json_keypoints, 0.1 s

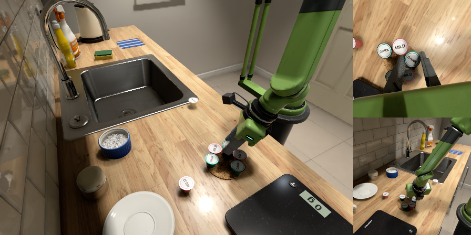R 301 68 32, 27 -29 -92, -73 -68 0, 36. Camera 591 347 457, -33 -69 -64, -89 45 -2
{"arm": {"points": [268.8, 102.0, 141.9, 321.5, 86.8, 31.6, 280.8, 48.5, 31.5]}}

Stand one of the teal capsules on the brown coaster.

{"arm": {"points": [268.8, 101.9, 138.6, 319.7, 85.0, 28.3, 282.4, 50.2, 28.2]}}
